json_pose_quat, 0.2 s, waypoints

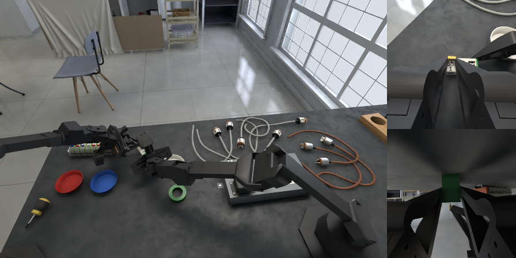R 444 117 830, 75 39 -53, -46 89 -1, 24. L 479 145 859, 32 -63 -71, -89 -46 1, 11. Camera -79 -11 1472, 71 -9 -70, -13 -99 0
{"right": {"position": [0.444, 0.117, 0.830], "rotation": [0.472, -0.210, 0.849, 0.112], "gripper": 0.024}, "left": {"position": [0.479, 0.145, 0.859], "rotation": [0.203, 0.790, -0.478, 0.326], "gripper": 0.011}}

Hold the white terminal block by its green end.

{"right": {"gripper": 0.014}, "left": {"rotation": [0.201, 0.790, -0.479, 0.325], "gripper": 0.001}}
